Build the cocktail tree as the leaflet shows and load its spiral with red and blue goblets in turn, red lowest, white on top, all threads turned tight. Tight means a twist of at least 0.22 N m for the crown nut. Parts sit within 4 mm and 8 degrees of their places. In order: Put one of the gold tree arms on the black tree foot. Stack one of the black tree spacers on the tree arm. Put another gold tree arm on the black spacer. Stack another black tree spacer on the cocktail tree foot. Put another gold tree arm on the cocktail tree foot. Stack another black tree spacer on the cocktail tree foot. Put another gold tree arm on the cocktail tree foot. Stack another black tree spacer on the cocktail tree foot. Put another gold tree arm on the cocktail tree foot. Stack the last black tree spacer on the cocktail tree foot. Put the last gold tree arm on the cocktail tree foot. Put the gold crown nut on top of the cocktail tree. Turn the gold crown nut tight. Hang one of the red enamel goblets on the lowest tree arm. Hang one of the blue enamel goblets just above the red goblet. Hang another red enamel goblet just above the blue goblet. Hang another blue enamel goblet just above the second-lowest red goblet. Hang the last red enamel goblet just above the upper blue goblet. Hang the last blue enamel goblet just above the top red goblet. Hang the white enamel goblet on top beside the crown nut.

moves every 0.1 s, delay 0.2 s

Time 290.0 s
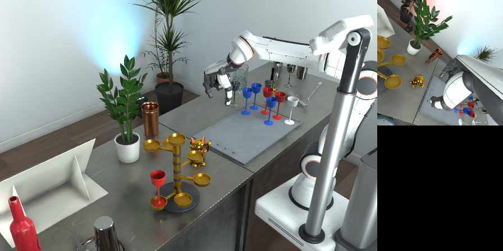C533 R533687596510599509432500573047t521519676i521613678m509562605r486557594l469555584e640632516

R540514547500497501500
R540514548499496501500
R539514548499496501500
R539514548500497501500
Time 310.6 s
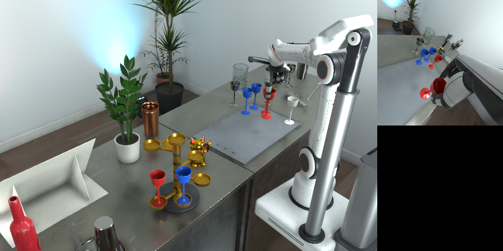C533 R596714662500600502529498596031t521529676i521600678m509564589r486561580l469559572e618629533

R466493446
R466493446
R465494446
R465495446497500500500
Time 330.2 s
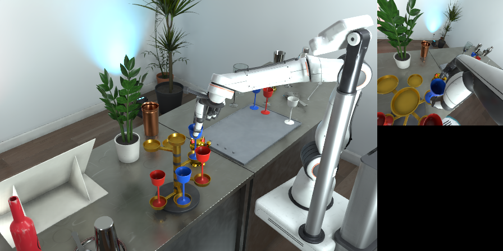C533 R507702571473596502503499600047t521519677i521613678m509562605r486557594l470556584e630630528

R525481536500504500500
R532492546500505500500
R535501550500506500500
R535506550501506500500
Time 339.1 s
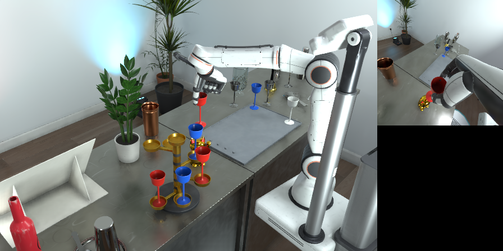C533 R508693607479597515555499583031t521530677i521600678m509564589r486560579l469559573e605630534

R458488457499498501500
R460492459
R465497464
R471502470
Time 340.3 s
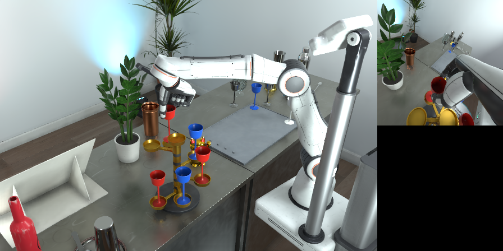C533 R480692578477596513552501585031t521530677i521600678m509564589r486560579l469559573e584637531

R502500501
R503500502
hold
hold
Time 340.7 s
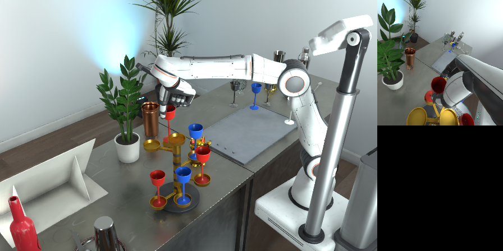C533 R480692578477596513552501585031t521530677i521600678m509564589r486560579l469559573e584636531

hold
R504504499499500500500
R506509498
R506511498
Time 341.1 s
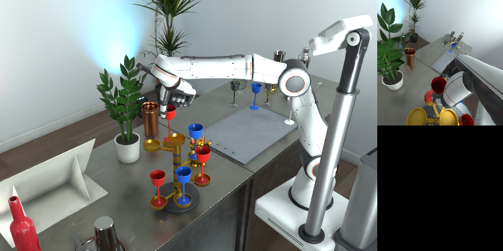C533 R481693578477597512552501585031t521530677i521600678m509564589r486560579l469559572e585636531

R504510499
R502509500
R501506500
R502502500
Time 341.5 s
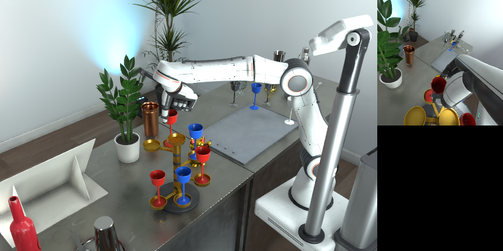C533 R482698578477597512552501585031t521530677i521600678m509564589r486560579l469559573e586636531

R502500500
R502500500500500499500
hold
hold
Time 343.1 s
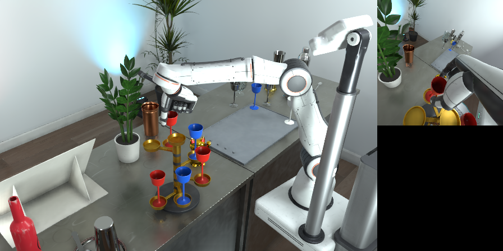C533 R482699578478597512552501585047t521520677i521613678m509563597r486557586l469557577e586636531

Rr500500503
Rm500500502r500500503
R502497500r500500503l500500501
R502487500r500500503
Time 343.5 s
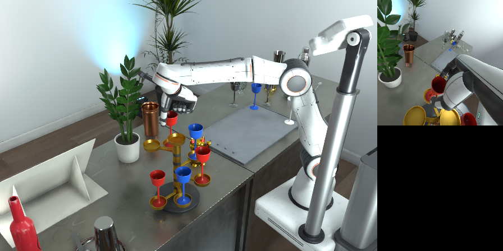C533 R482699578478597512552501585047t521519677i521613678m509562605r486557590l470556584e585636531

R502475502
R506466508500502501500
R512464517501504502500
R523474531501505503500
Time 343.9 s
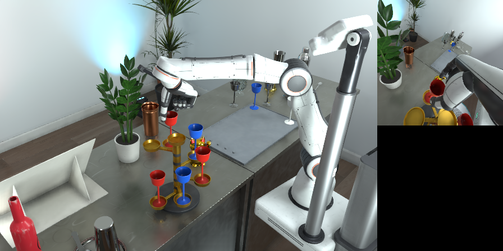C533 R482692578478597512553501585048t521519677i521613678m509562605r486557594l469556584e586636531

R532488544502505503500
R537501551502506503500
R538507550503507503500
R537512549503508502500
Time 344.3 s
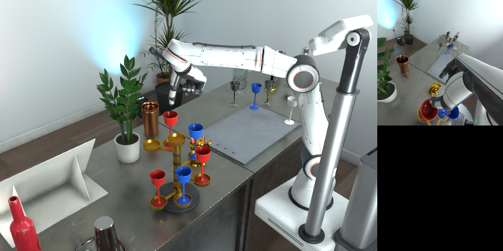C533 R492683594475595516559502581048t521519677i521613678m509562605r486557594l469556584e592634534

R537514549504508503500
R537517550504509503500
R538517550504509503500
R537518549505509503500
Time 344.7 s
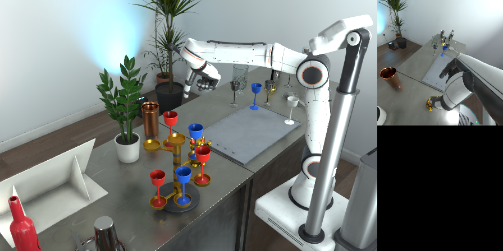C533 R510690619472593523568502573048t521519677i521613678m509562605r486557594l469556584e603631536

R537518548505510503500
R537519548505510502500
R536519548505510502500
R536519548505510503500
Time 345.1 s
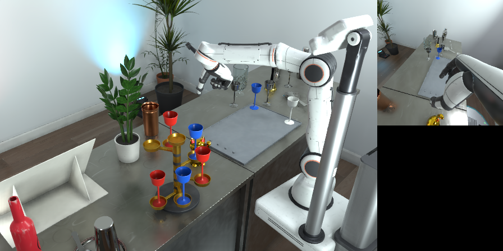C533 R523696638471591531576502565048t521519677i521613678m509562605r486557594l469556584e606631537

R536520548506510503500
R536520548506510502500
R536519547506510502500
R536519548506510502500
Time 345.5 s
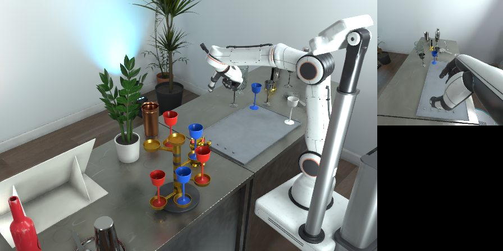C533 R538705660472587540584502554048t521519677i521613678m509562605r486557594l469556584e605631542

R536519548506510502500
R535519548506510502500
R535519548506510501500
R536519548506509501500
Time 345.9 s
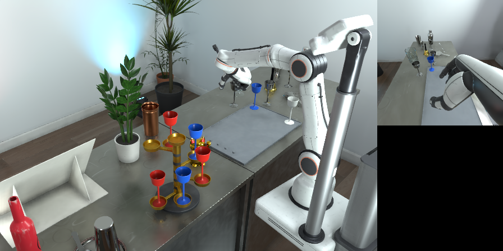C533 R554713682476583550591502541048t521519677i521613678m509562605r486557594l469556584e602634552

R535518548506509501500
R535518548506509501500
R535519548506509501500
R534518548506508501500
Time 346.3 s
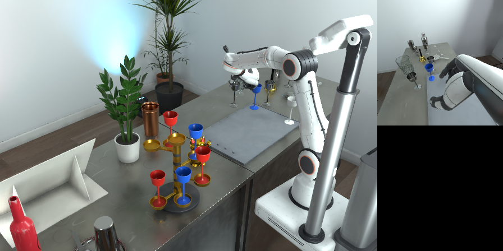C533 R569720704481579558596501529048t521519677i521613678m509562605r486557594l469556584e599640565

R535517548505507500500
R534517547505507500500
R532517545505506500500
R527516538504505500500
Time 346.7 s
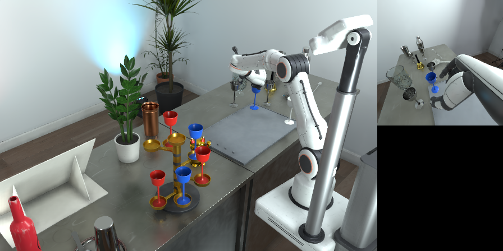C533 R585728725487575565598501518048t521519677i521613678m509562605r486557594l469556584e597650581

R524514532504504500500
R517512524503503500500
R511510516502502500500
R505506507502501500500
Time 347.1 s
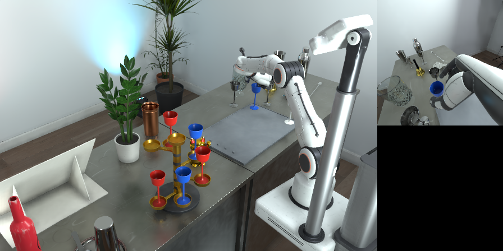C533 R597735743492572569599501511048t521519677i521613678m509562605r486557594l469556584e599664596

hold
hold
hold
hold
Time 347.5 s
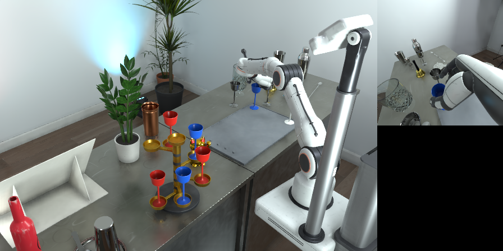C533 R599737745492571570599500510048t521519677i521613678m509562605r486557594l469556584e599666598

hold
hold
R499498498
hold
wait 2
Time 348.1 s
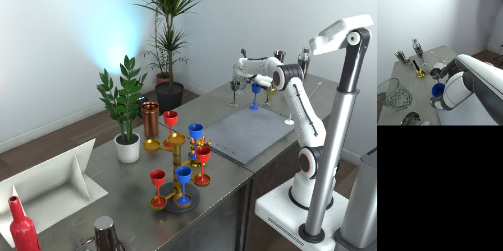C533 R598737745492571570599500510048t521519677i521613678m509562605r486557594l469556584e599666598

R501505499
R501511500
R501515500
R501513499501500500500
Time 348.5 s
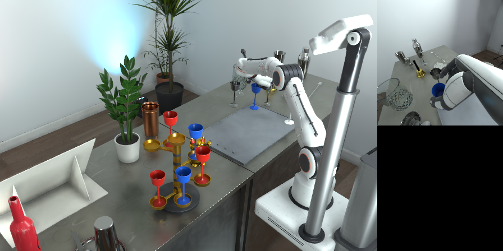C533 R598738745492571570599500510048t521519677i521613678m509562605r486557594l469556584e599667598

R501512498
R501511498t500503500i500497500
R500509499t500505500i500495500
R500506499t500505500i500495500
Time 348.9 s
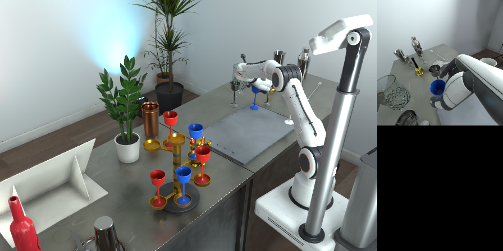C533 R598745745492571570599500510047t521519677i521613678m509562605r486557594l469556584e598669600

Rt500505500i500495500
Rt500505500i500495500
Rt500504500i500495500
Rt500505500i500495500
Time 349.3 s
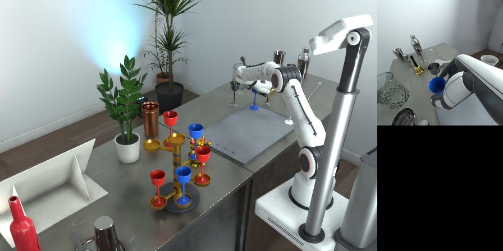C533 R598747745493571570599500510038t521525677i521607678m509562605r486557594l469556584e598670600

Rt500505500i500494500
Rt500505500i500494500
Rt501501500i500499500
Rt501504499i500496499m500500499r500500499l501500499
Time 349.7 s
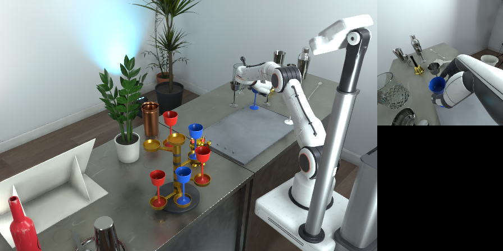C533 R598747745492571570599500510031t521529677i522602678m509562605r486557594l469556584e598670600

R500498499t501508498i501492498m500500496r500500496l501501497
R500490499t501511498i501489498m500499495l501501496
R500479498i501490498m500500495r500500496l501501496
R498467496500499500500m500500495r500500496l501501497
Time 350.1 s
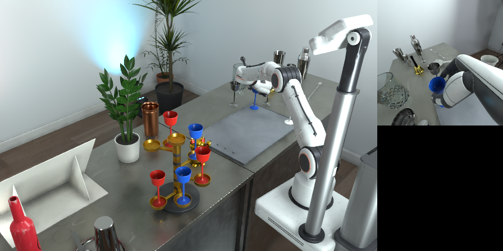C533 R598747745493571570599500510029t521530676i522600678m509562603r486557591l470556582e598669600

R495460493500498500500m500500496r500500496l500501497
R489456484500497500500m500500496r499501496l500500497
R482454475500496500500m500500496r499501496l500501497
R474457466500496500500
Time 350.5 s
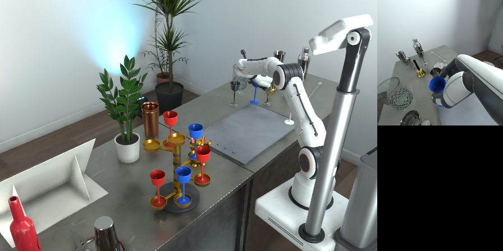C533 R597735744491571570599500512029t521531676i522600678m509562597r486557587l470557579e599664597

R469463460500496500500t500510498m500500496r500501496l500501497
R466470456499495500500
R465474453499494500500m500501497r500501497l500501497
R465477452499494500500i501490498m500502498r500502498
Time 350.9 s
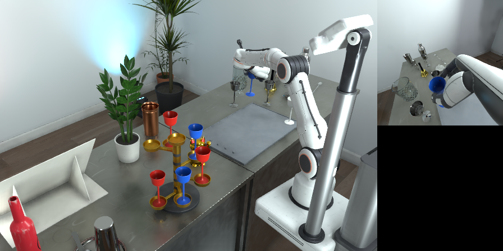C533 R585716728487570570598500519029t521531676i521600678m509562592r486558582l469559574e599647579

R465479453499494500500
R464480453499494500500
R464481452499494500500r499502499
R464481451499494500500
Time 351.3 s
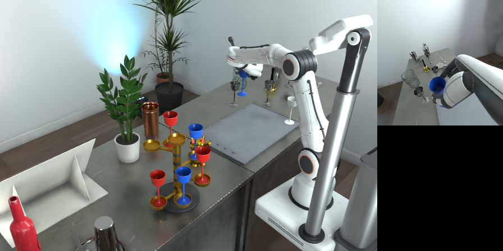C533 R569706708481570569596500527030t520531676i521600678m509564589r486560580l469560572e600638562

R464482452499493500500
R464482452499493501500
R465481452499493501500
R466480452499493500500
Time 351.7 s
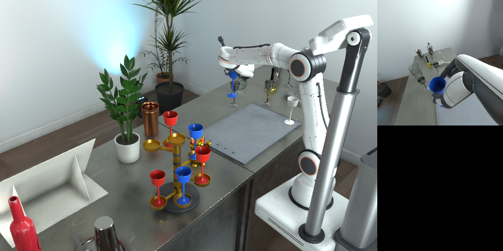C533 R555699689476570567594499535030t520531676i521600678m509564589r486561579l469560572e602634552

R465479452499493500500
R465479453499493500500
R465479453499492500500
R466478453499493500500
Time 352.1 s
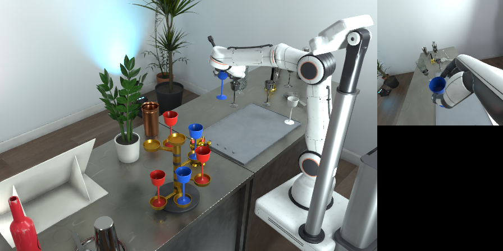C533 R540690668469570564590500543030t520531676i521600678m509564589r485561579l469560572e606631541

R465477452499493501500
R465477453499493501500
R466477454499493500500
R466476454499493500500
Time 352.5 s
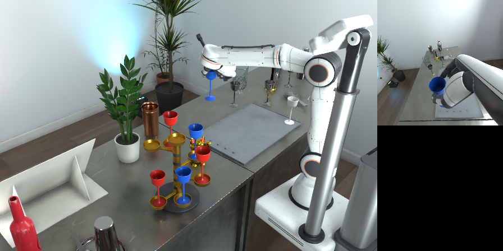C533 R524681647463570561585500552030t520531676i521600678m509564589r485561579l469560572e609630535

R466475453499493500500
R467475453499494501500
R466475453499494501500
R466475454500494500500
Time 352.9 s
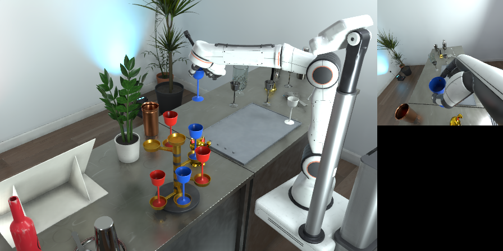C533 R509671627458571557580500559030t520531676i521600678m509564589r485561579l469560572e608630533

R466475454500494500500
R467475454499495501500
R466476453500495501500
R466478452
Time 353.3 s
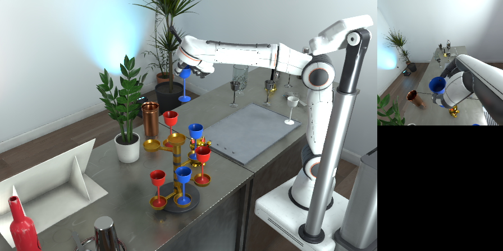C533 R494660606454571553576500565030t520531676i521600678m509564589r485561579l469560572e602631532

R466481451
R465486450
R465496450
R468514453
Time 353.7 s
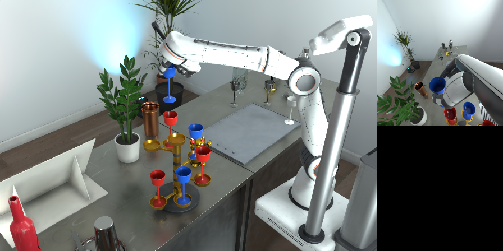C533 R480650585452571552573500568030t520531676i521600678m509564589r485561579l469560572e588635528

R473531460
R482545472
R490552482
R497549491
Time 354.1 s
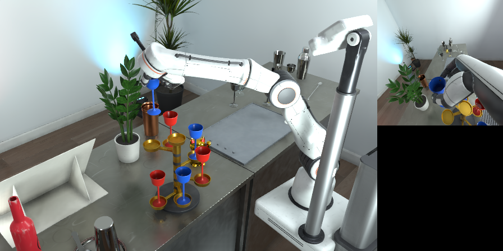C533 R466655565452571551573500568030t520531676i521600678m509564589r485561579l469560572e573643522

R500542496499499500500
R501533498
R502524499t502510499
R502512499
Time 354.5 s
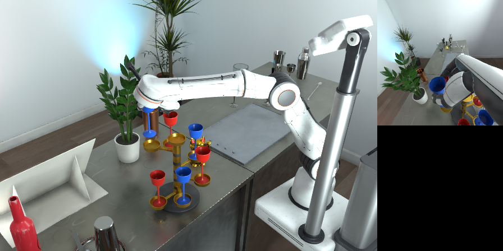C533 R463676560451570552573500568030t520531676i521600678m509564589r485561579l469560572e573643520

hold
R502499500
hold
hold
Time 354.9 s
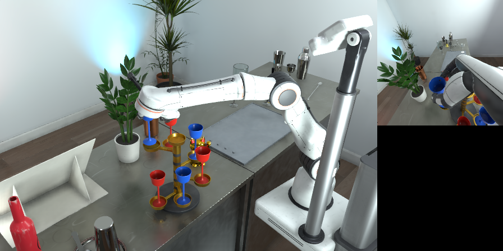C533 R463683559451571551573500569030t521531677i521600678m509564589r485561579l469560572e574642520

hold
R502499501
R503499501
R503499501
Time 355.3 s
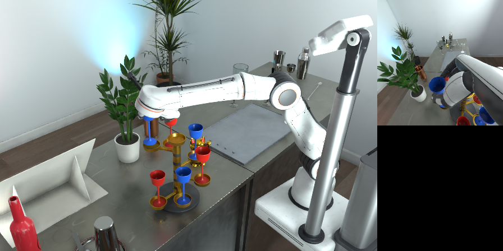C533 R463683559451571551573501569030t521531677i521600678m509564589r485561579l469560572e574642520

hold
hold
R502504499501500499500
R503508498501500498500
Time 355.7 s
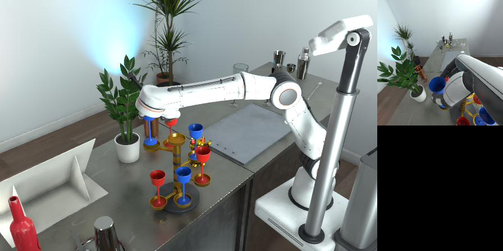C533 R463683560451571551573501569030t521531677i521600678m509564589r485561579l469560572e574642520

R503510498
R503509500
R502508500
R502505500
